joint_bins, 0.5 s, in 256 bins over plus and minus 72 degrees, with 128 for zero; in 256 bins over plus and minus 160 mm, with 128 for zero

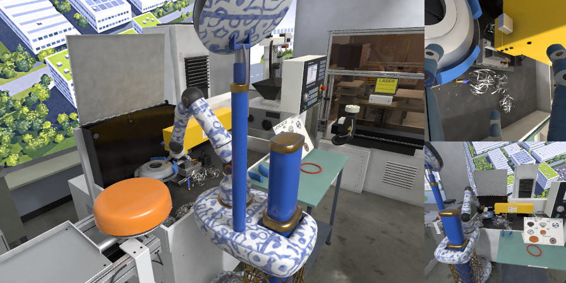R joints -7 32 -11 123 60 -33 36, 589 -155 287, 59 -56 -58, -39 -83 40, 142, tips 0 -82 147, 71 41 147, -71 41 147. Torso joints 558. Base. Camera -492 808 947, 59 -71 -38, -78 -63 -4

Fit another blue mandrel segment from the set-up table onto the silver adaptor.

128 128 128 128 128 128 128 255 128 128 128 128 128 128 128 128 128 128 72 124 128
